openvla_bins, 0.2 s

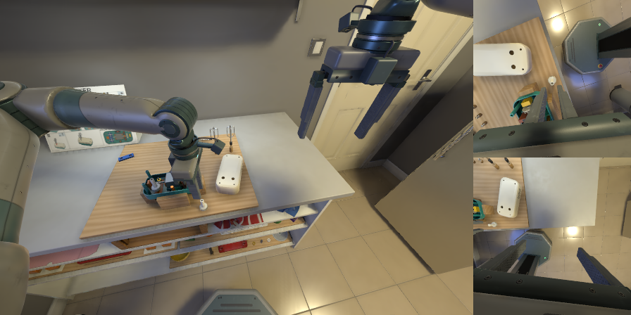R 225 -60 374, 0 73 69, 100 0 0, 128. L -124 108 507, 0 72 69, -1 69 -72, 27. Base. Camera 1407, 0 -73 -69

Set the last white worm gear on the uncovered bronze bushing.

128 128 128 128 128 128 255 130 135 135 128 128 128 53 128 128 128
